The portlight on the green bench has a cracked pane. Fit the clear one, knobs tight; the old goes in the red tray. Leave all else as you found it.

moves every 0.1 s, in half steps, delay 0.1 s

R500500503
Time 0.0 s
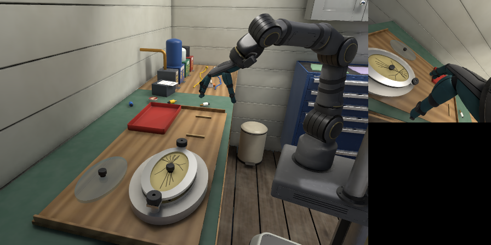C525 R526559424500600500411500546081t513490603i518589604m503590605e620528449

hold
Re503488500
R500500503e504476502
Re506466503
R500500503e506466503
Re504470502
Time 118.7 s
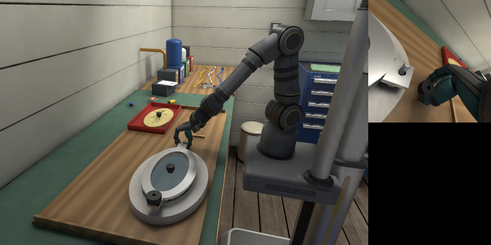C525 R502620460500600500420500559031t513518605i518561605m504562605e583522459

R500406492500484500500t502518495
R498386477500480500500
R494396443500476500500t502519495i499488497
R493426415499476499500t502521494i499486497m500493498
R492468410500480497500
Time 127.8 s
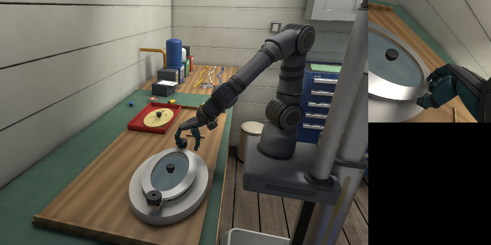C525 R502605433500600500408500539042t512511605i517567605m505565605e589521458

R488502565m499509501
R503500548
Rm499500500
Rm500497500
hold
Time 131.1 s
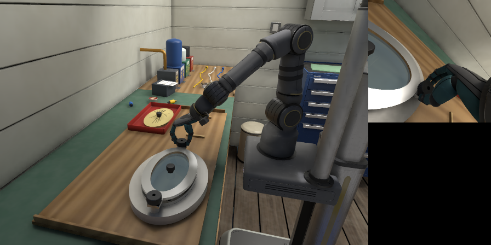C525 R501606441499600500409500541030t513518604i518561605m504561605e589521459

R497504506500548497500
R498504507500560497500
R498504507500568500500
R498504507500572500500
R500504506500574500500
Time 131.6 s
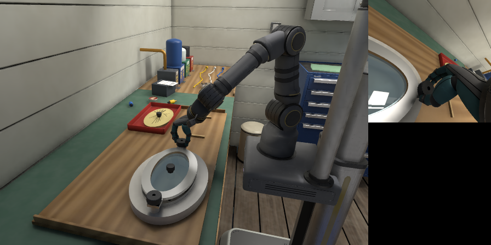C525 R500606441500600500440500580030t509518604i519560605m504561605e581523456

R501504507500572500500t507529490
R501504507500572500500
R501504507501570499500t510529490m499488496
R501504507501556499500
R503502506501540499500t512529489
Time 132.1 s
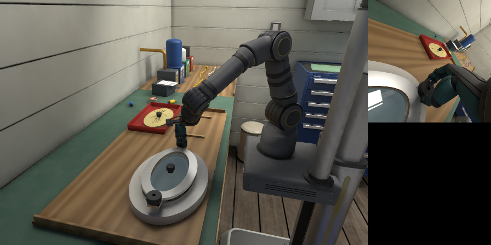C525 R500607441500600500482500598029t507518604i519560604m503561605e569527452

R503502506500530500500
R501502504500526500500
R500500503500496500500t513529490i498484496
hold
Rt514530489m501489496
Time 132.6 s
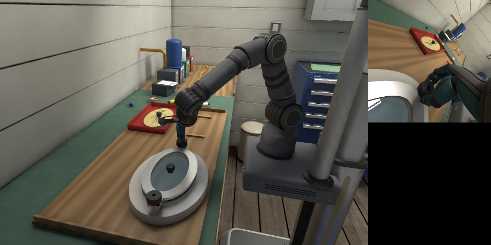C525 R500607442500600500488500599030t509518604i519560605m503560605e568527451

hold
hold
R500500503500492500500t510524493i498487497m500492498
R500502503499482499500t503508499i499496499m500497499
R498502504499484499500t500499500i500501500m500501500
Rt499499500m500501500
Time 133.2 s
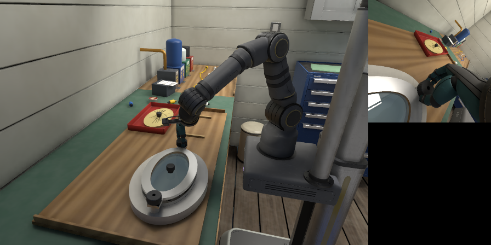C525 R501607442500600500480500598032t510516604i518561605m503561605e570526452

Rt499499500i500502500m500502500
R500500503500500500500t500499500i500502500m500503500
Rt501495500i500506500m500506500
Rt502492500i500507500m500507500
Rt503494500i500505500
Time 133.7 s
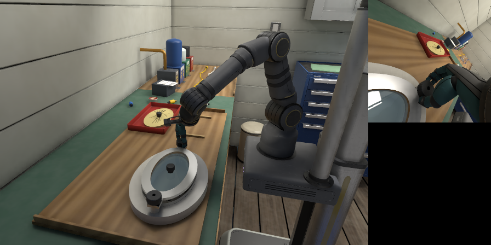C525 R500607442500600500479500598040t510512604i518566605m503566605e570526452

Rt502498500i499502500
R499486501500492500500
R499460501500476500500
R503426497500454500500
R506396489500432500500
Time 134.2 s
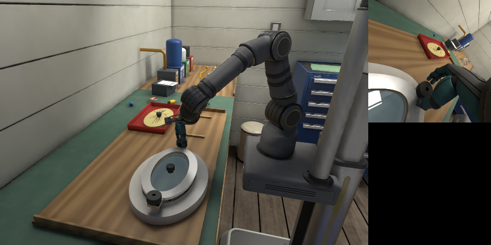C525 R500602442500600500471500596048t512509604i518569605m503569605e575524454

R513386469500416500500t501495500i500505500m500505500
R522394447500406500500t501490500i500511500m500511500
R532418425500406500500t500485500i500516500m500515500
R540446407500408500500t500485499m500516500
R538470406500422500500i500509499
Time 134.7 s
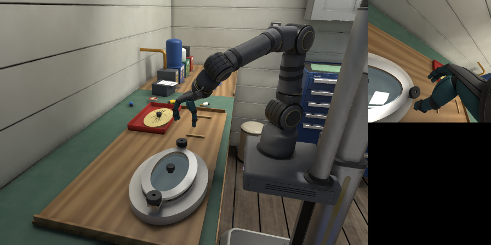C525 R505580430500600500417500556073t513497605i518583606m503582606e595521460

R532488422499442499500
R519496450499466499500
R508500476499484499500
hold
hold
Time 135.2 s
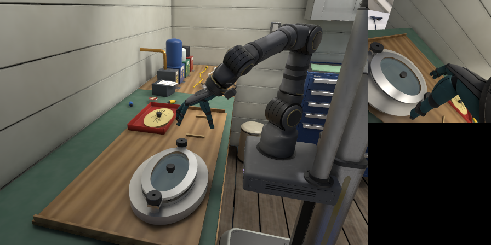C525 R511578417500600500403500523081t513490603i518589604m503590606e598521461

hold
hold
hold
hold
R498500504
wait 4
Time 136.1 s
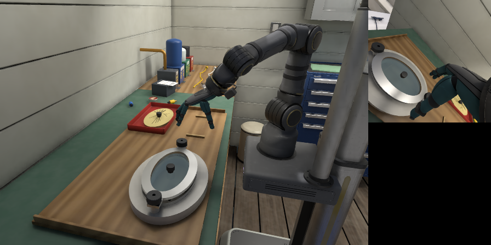C525 R510578417500600500403500524081t513490603i518589604m503590606e598521461

hold
hold
hold
hold
hold
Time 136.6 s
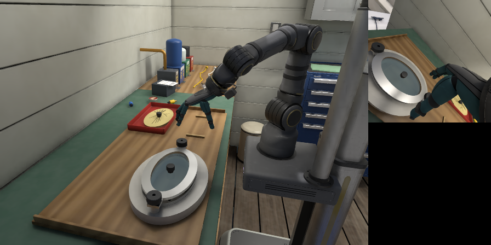C525 R510578417500600500403500524081t513490603i518589604m503590606e598521461

done
